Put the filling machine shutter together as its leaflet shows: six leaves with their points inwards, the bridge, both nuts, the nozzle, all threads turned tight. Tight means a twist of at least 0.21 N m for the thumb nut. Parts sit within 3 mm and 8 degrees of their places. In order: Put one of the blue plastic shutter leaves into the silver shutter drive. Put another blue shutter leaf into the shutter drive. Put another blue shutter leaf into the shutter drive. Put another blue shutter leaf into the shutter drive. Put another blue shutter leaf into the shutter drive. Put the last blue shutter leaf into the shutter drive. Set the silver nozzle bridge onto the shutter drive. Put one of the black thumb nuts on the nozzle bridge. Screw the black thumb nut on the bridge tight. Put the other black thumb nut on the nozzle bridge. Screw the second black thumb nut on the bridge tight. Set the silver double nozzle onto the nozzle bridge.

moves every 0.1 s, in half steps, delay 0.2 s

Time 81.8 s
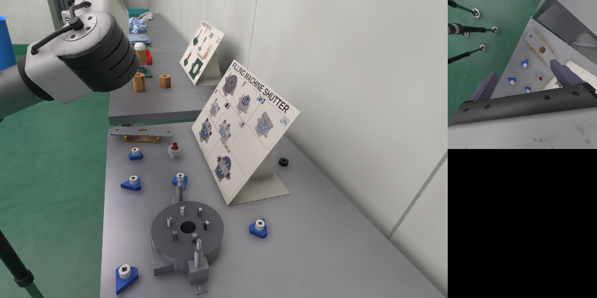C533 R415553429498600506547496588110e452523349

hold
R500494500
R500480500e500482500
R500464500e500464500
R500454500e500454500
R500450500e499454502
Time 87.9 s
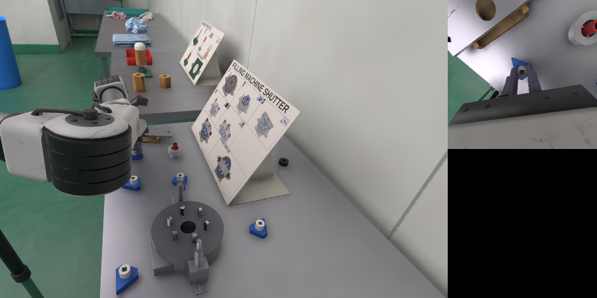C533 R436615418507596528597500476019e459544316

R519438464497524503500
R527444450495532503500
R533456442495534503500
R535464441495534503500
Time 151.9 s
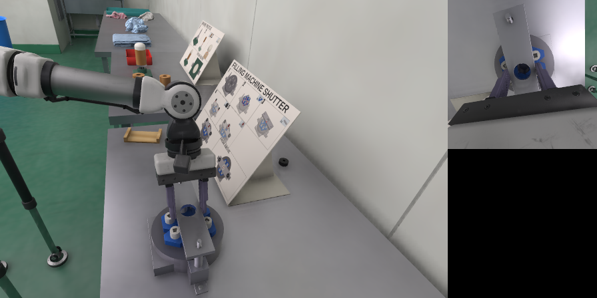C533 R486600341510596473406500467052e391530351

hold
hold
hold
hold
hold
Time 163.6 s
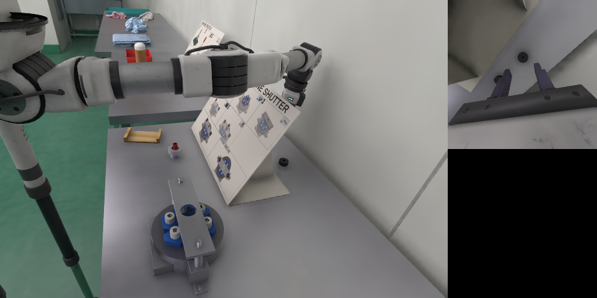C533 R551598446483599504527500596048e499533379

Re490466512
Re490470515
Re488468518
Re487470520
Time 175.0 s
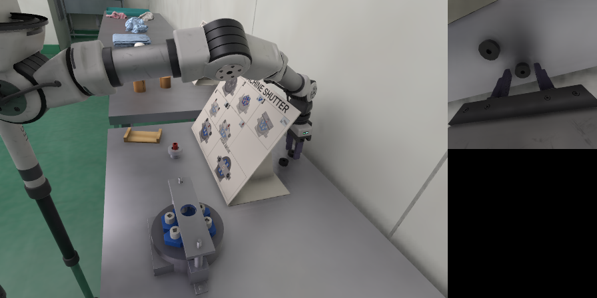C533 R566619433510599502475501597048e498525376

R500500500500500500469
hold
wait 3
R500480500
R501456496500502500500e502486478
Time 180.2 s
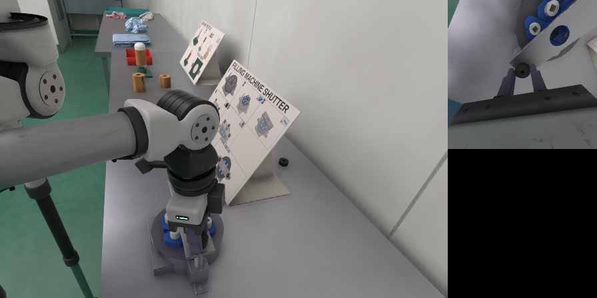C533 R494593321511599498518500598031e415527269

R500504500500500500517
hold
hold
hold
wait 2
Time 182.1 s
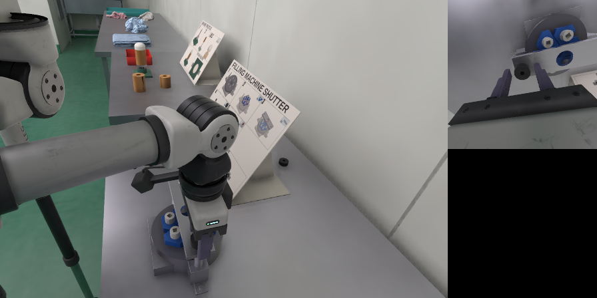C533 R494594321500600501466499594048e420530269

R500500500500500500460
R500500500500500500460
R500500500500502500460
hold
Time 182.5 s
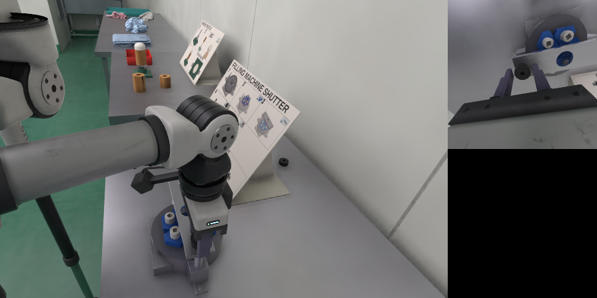C533 R494594321500600501466499594031e420530269

R500500500500500500500
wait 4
R500502500
R500504500500508500500
R500504500500544500500
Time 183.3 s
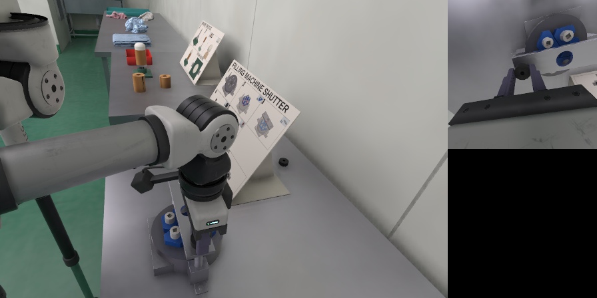C533 R494594321500600501467499594030e420530269

R500504500500584500500
R500504500500604500500
R500504500500608500500
R500504500500608500500
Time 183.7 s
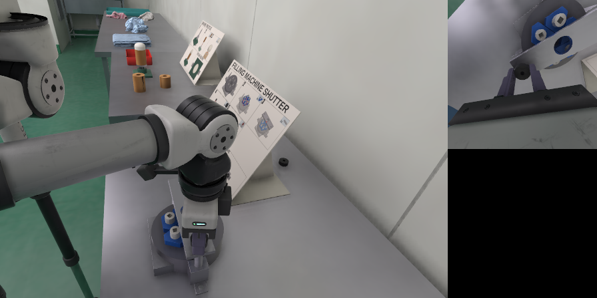C533 R494594321501600501518499598030e420527269

R500504500500608500500
R500504500500610500500
R500504500499610502500
R500504500499608502500
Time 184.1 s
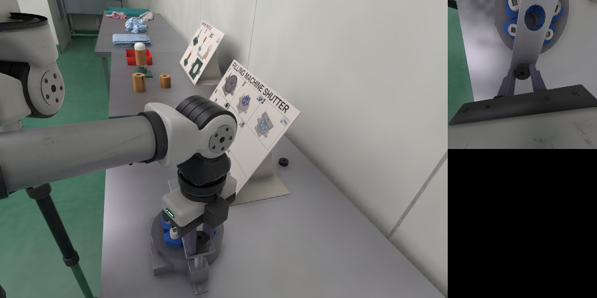C533 R494594321501600501583498555030e420523270

R500504500500608500500
R500504500500608500500
R500504500500608500500
R500504500500610500500
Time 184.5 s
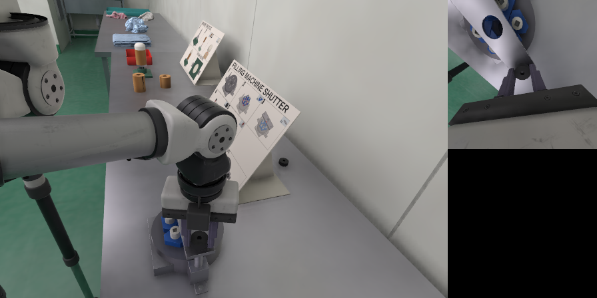C533 R494594321501600501598499478030e420519271

R500504500500610500500
R500504500500608500500e502498501
R500504500500608500500e501514496
R500504500500608500500
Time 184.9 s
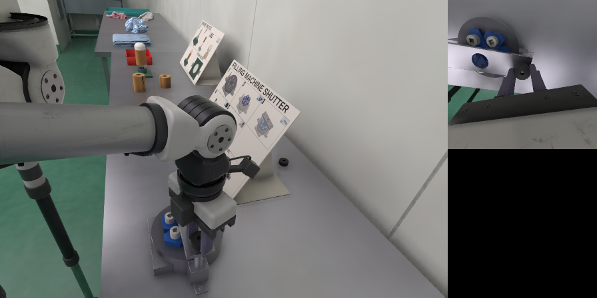C533 R494594321501600501551500414030e420515272

R500504500500608500500
R500504500499610502500e503502500
R500504500499610502500e502520494
R500504500500608500500
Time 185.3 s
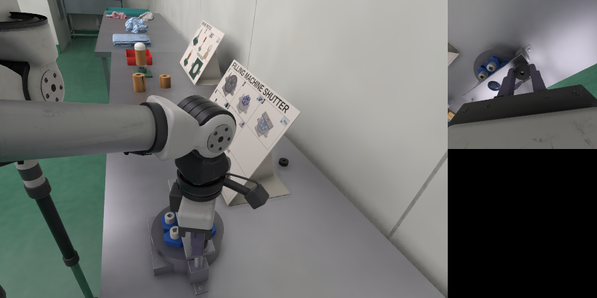C533 R494594321501600500473500404030e420515273

R500504500500608500500
R500504500500608500500e500498500
R500504500500608500500e499518494
R500504500500608500500
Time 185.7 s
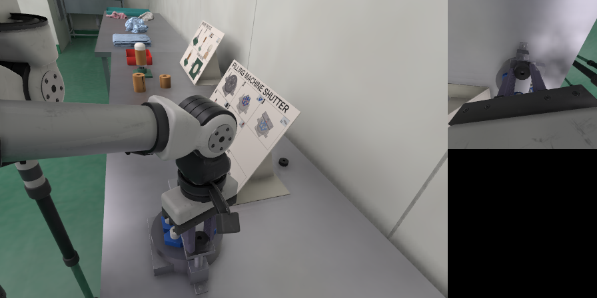C533 R494594322501600500412501452030e420514273

R500504500500610500500
R500504500500610500500e502480507
R500504500502602501514
R500504500502564501500
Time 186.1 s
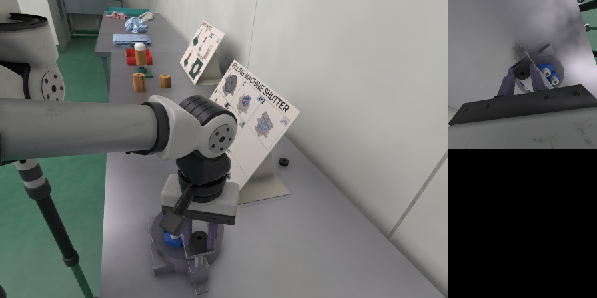C533 R494594322501600500405501531030e421513273

hold
hold
hold
hold
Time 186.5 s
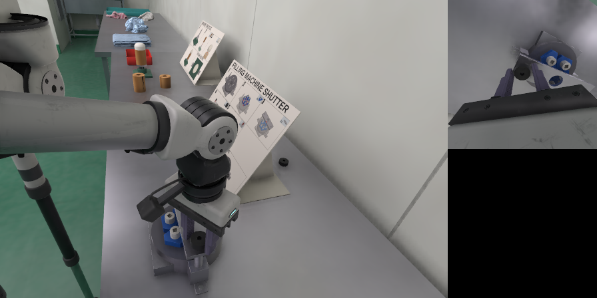C533 R494595322500600501417500556044e421511274

R500500500500494500500
R500500500500456500500
R501500498500414500500
R500500497500394500500
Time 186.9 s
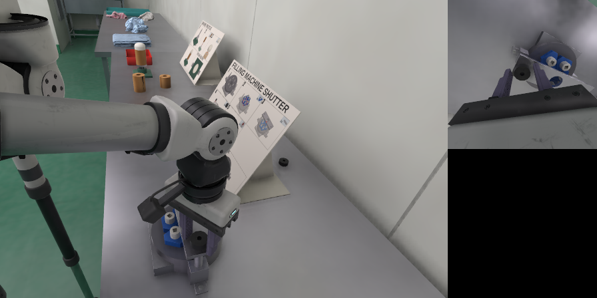C533 R494595322500600501410500544044e421512274

R500500500500390500500
R499500502500390500500
R500500500501392498500
R500500500501392498500
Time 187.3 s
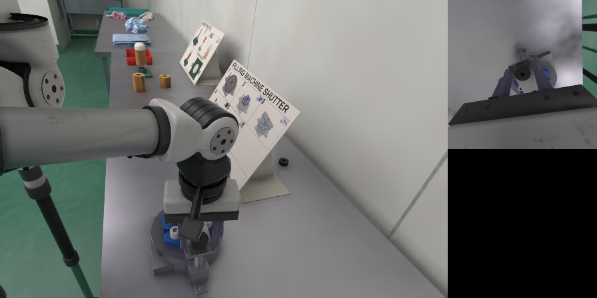C533 R494595321500600500406500465044e421517272

R500500500500390500500
R500500500498390499500e502528494
R500500500500392500500
R500500500500392500500
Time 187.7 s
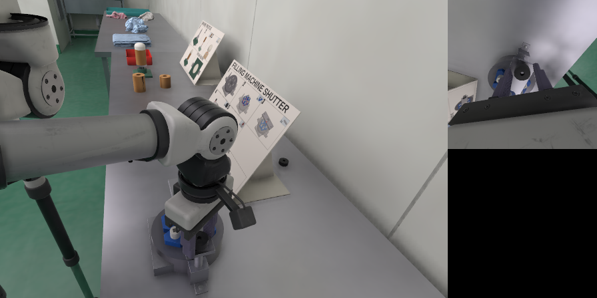C533 R494595321501600500462500408044e420522270

R500500500501390498500
R500500500501390498500
R500500500500390500500
R500500500500392500500
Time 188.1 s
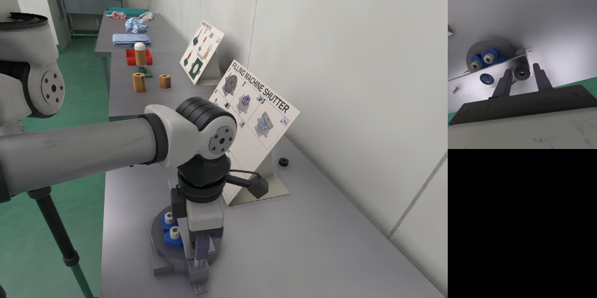C533 R494595321501600501542500409044e419526270

R500500500500392500500
R500500500500390500500
R499500502500390500500
R500500500500392500500
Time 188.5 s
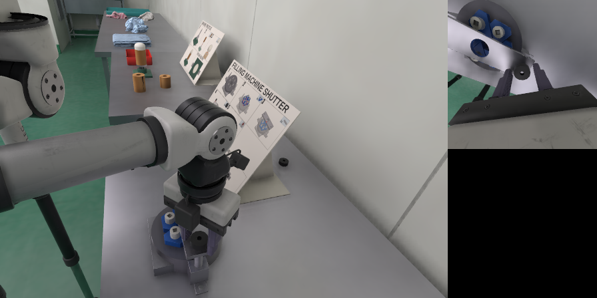C533 R494595321501600501595499469044e420530269

R500500500500392500500
R500500500500390500500
R500500500500390500500
R500500500500392500500
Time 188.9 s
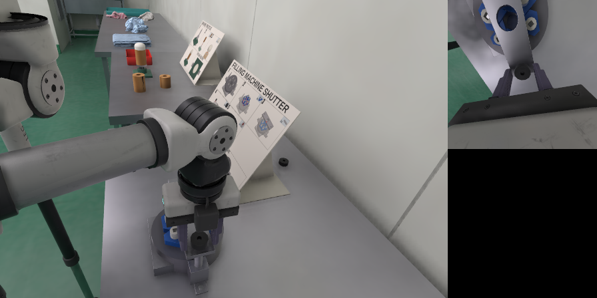C533 R494595321501600501588499548044e420532269

R500500500500392500500
R500498500500390500500e501520498
R500498500500390500500
R500500500500390500500
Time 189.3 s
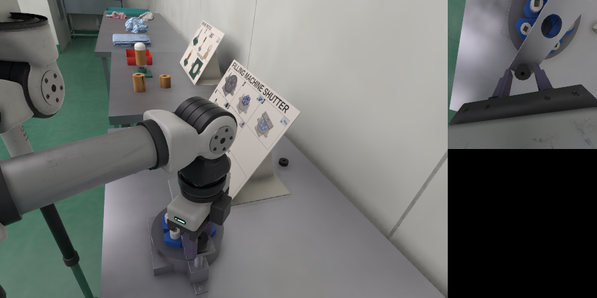C533 R494594321501600501524499597044e420535268

R500500500500398500500
R500500500500438500500
R500500500500478500500
hold
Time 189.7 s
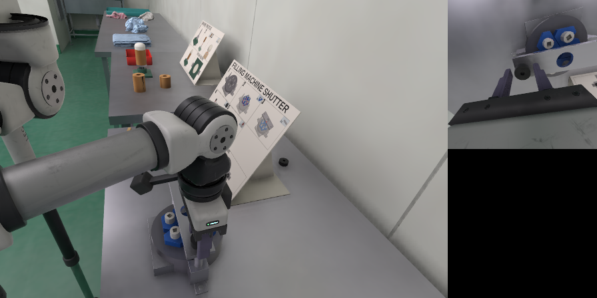C533 R494594321501600501458500591044e420538268

R500500500500500500460
R500500500500502500460
R500500500500502500460
R500500500500500500500
R500500500500500500461
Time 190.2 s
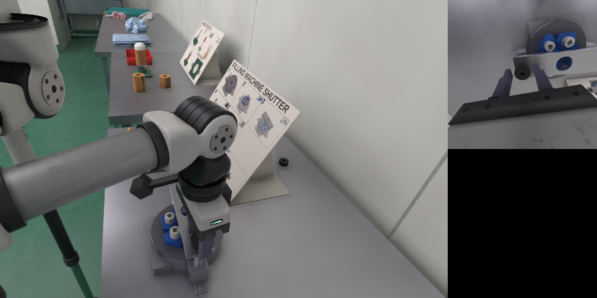C533 R494594321501600501457500590044e420538268

hold
hold
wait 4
R500500500500544500500
R500500500500590500500
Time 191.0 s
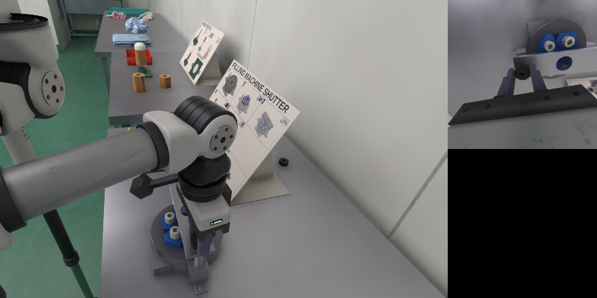C533 R494594321501600501457500590031e420538268

R500500500500608500500
R500500500500610500500
R500500500500610500500
R500500500500608500500
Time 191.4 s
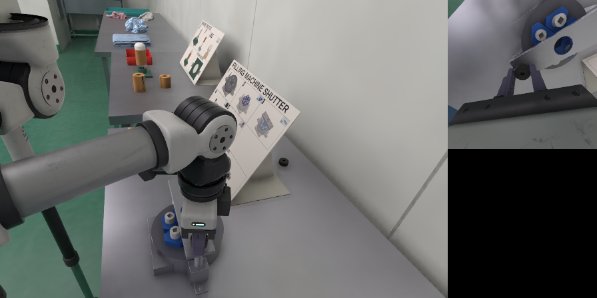C533 R493594321501600501519499598031e420535268

R500500500500608500500e503494503
R500500500500610500500
R500500500500610500500
R500500500502608501500
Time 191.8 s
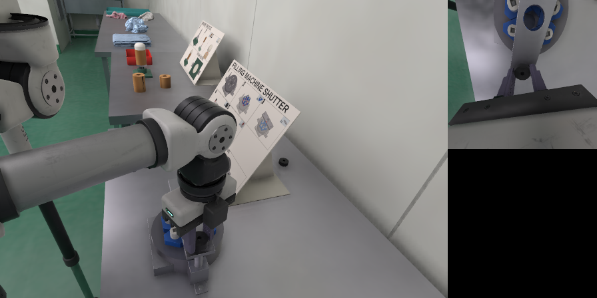C533 R494594322501600501585499553031e420533269

R500500500502608501500
R500500500500610500500
R500500500499610502500
R498500499499608502500e502488501
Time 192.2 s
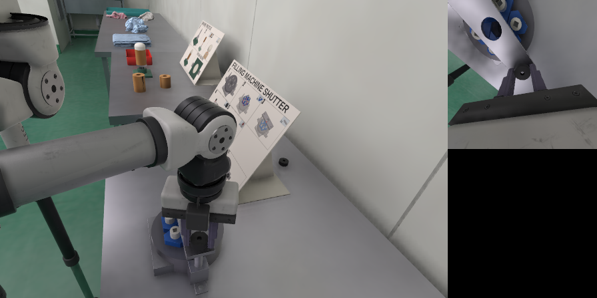C533 R494594322501600501597499474031e420529269

R498500499500608500500
R498500499500610500500
R498500499500610500500
R498500499502610501500
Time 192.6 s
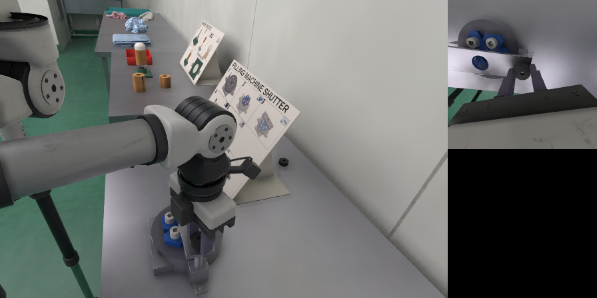C533 R494594321502600500547500412031e420526270

R498500499502610501500
R498500499499608502500
R500500500499608502500
R500500500500610500500e503486505
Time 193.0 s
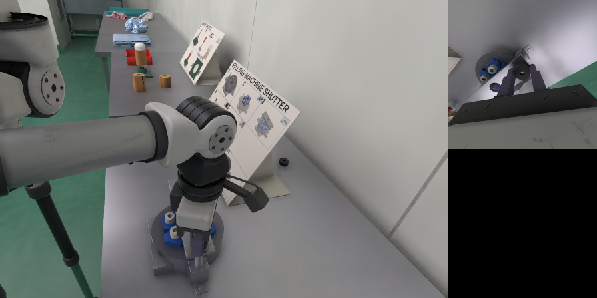C533 R494595321501600500467501406031e420521271

R500500500500610500500
R500500500502608501500
R500500500502608501500
R500500500500610500500
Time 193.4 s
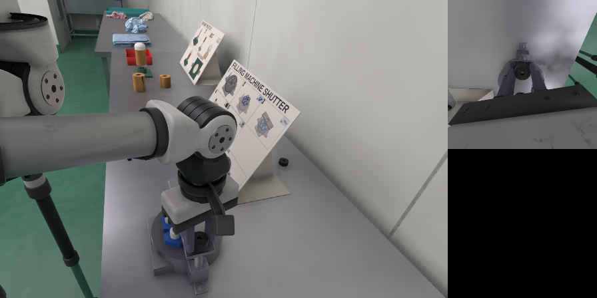C533 R494595321501600500408501460031e420517272

R500500500499610502500
R500500500499602502513e505482507
R500500500500564500500
hold
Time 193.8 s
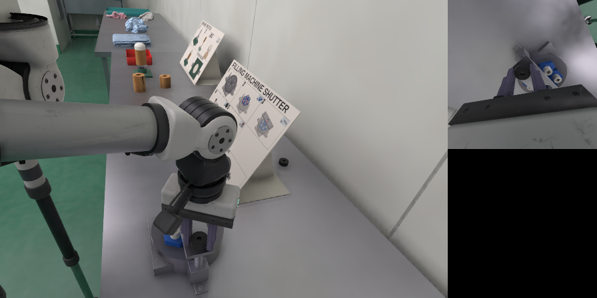C533 R494595321501600500408500539031e421512274

hold
hold
hold
R500500500500492500500
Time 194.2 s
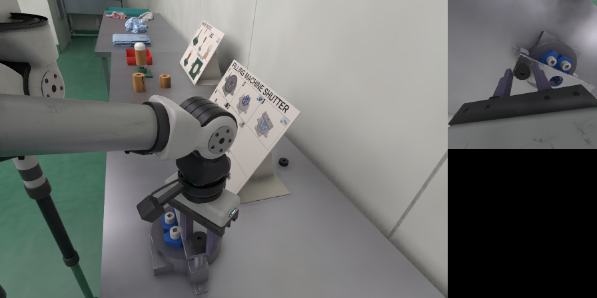C533 R494595321501600500417500555044e421512274

R500500500500454500500
R500500500500414500500
R500500500500396500500
R500500500500392500500
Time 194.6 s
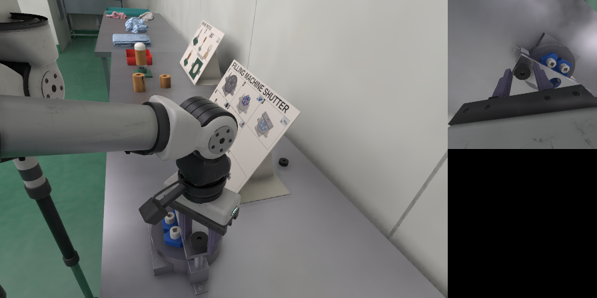C533 R494595321501600500406500534044e420514273

R500500500500390500500
R500500500500390500500
R500500500500390500500
R500502500500390500500
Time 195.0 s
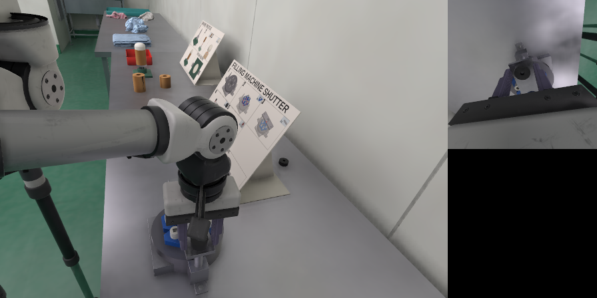C533 R494595321501600500411501455044e420519271

R500502500500392500500
R500500500500392500500
R500500500501390498500
R500500500501390498500
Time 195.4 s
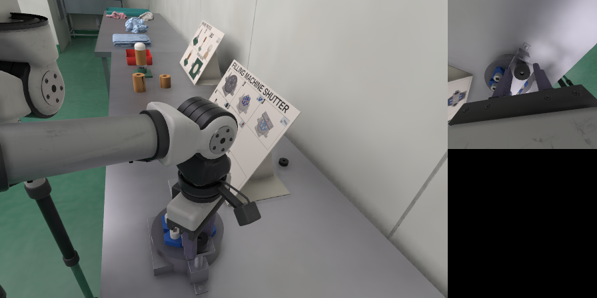C533 R494595321501600500472500404044e420523270

R500500500500392500500e501524496
R500500500500392500500
R500500500500390500500
R500500500500390500500
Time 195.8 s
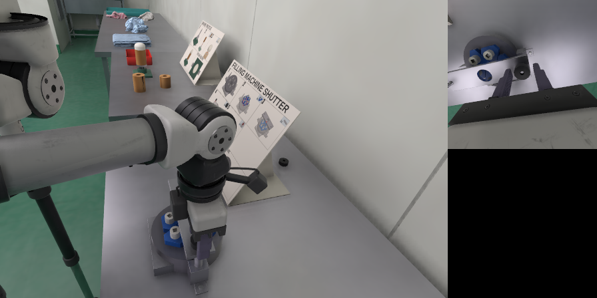C533 R494595321501600501551500414044e420528269

R499500502500392500500
R500500500500392500500
R500500500500390500500
R500500500500390500500
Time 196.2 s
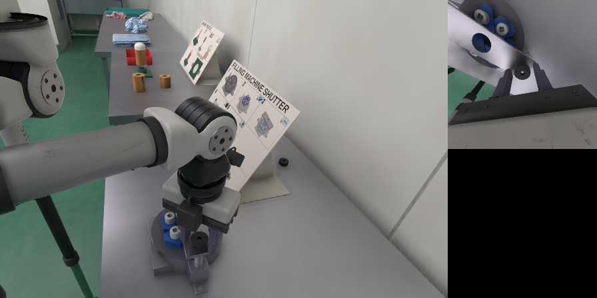C533 R493595321501600501598499479044e420531269

R500500500500392500500
R500500500500392500500
R500500500500390500500
R500500500500390500500
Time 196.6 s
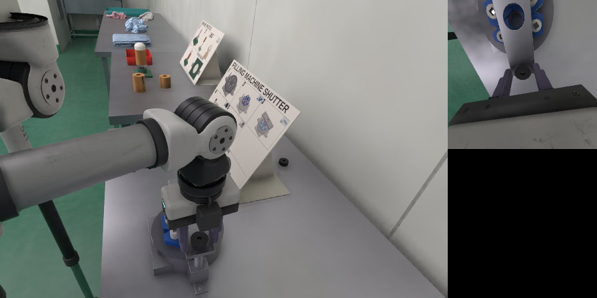C533 R494595321501600501582499558044e420533269

R500500500500390500500
R502500501500392500500
R502500501500392500500e501516498
R500500500500398500500
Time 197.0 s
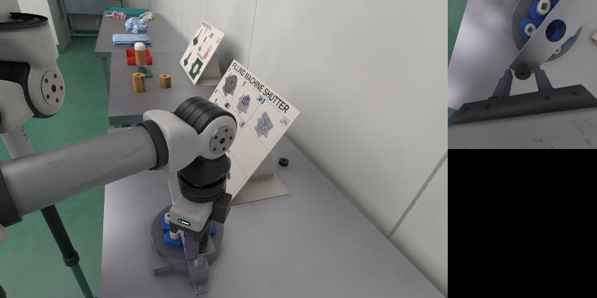C533 R494595321501600501513499599044e420536268

R498500499500436500500
R500500500500478500500
hold
R500500500500500500460
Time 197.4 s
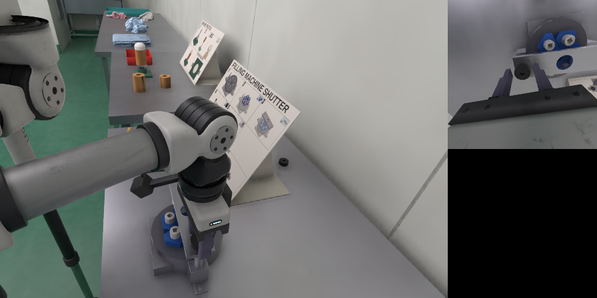C533 R494595321501600501456500590044e420538268

R500500500500500500460
R500500500500500500460
hold
R500500500500500500469
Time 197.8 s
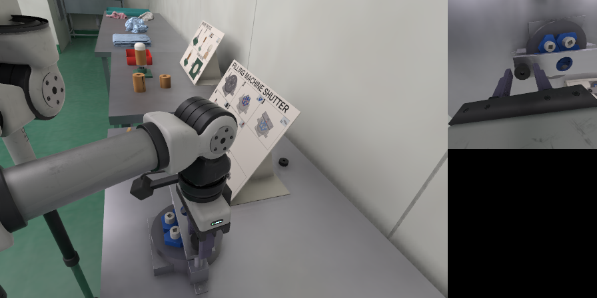C533 R494595321501600501455500589030e420538268

hold
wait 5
R500500500500546500500
R500500500500592500500
R500500500500608500500
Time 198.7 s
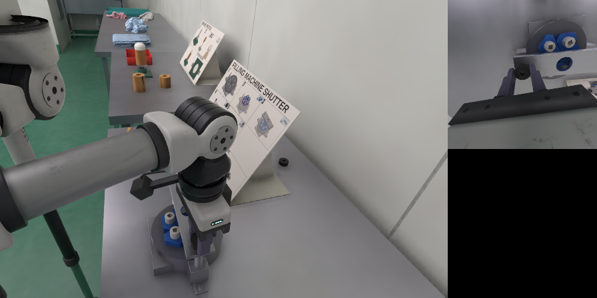C533 R494595321501600501468500595030e420537268

R500500500500608500500e502494501
R500500500500610500500
R500500500500610500500
R500500500500610500500
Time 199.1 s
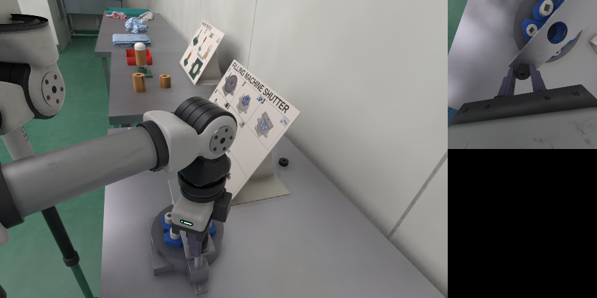C533 R494595321501600501547499588030e420535268

R500500500502610501500
R500500500502610501500
R500500500500608500500
R500500500499608502500e500490500
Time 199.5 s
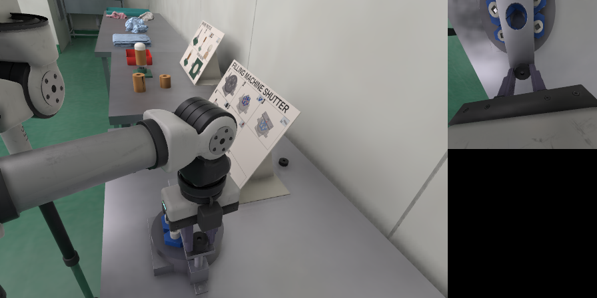C533 R494595321501600501597499525030e420532269

R500500500499610502500
R500500500500610500500
R500500500500610500500
R500500500500610500500
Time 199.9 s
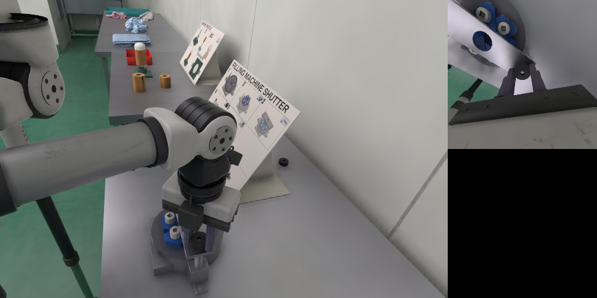C533 R494595321501600501584499446029e420529269

R500500500500610500500
R500500500500608500500
R500500500500608500500e505490504
R500500500502610501500
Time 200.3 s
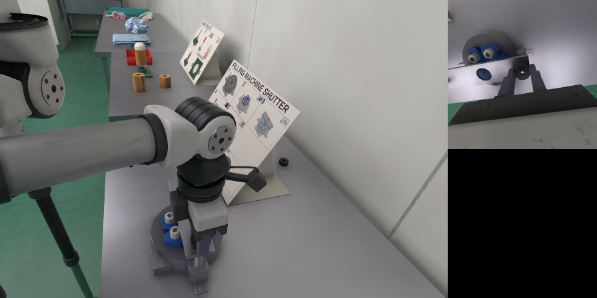C533 R494595321501600500518500402029e420525270

R500500500502610501500
R500500500500610500500
R500500500499610502500
R500500500499608502500
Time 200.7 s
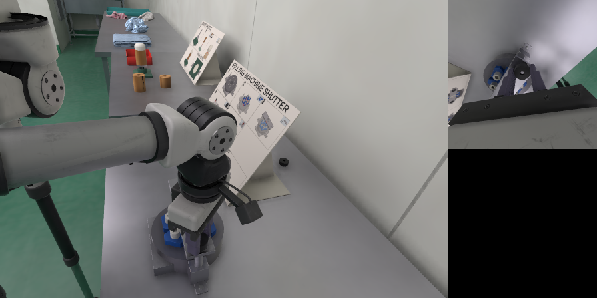C533 R494595321501600500440501420029e420521271

R500500500500608500500
R500500500500610500500e501482506
R500500500499610502500
R500500500499610502500
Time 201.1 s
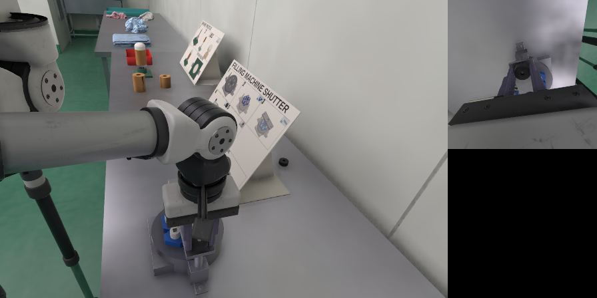C533 R494595321501600500401501489029e420517272

R500500500500602500514
R500500500500564500500
hold
hold
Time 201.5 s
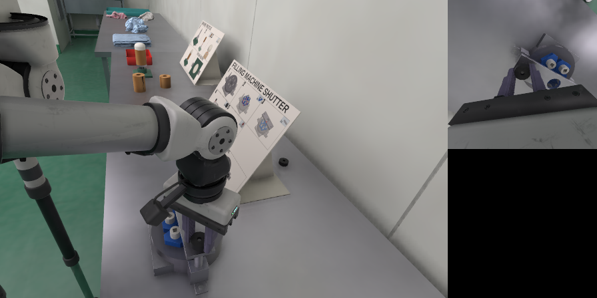C533 R494595321501600500416500555035e421512274

R500500500500492500500
R500500500500454500500
R500500500500414500500e498528490
R498500499500396500500
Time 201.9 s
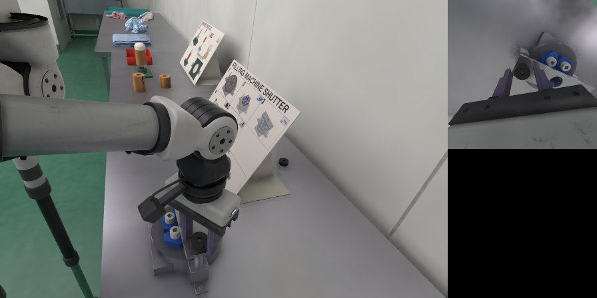C533 R494595322501600500410500543043e421512273

R498500499500392500500
R500500500500390500500
R502500501500390500500
R502500501500390500500
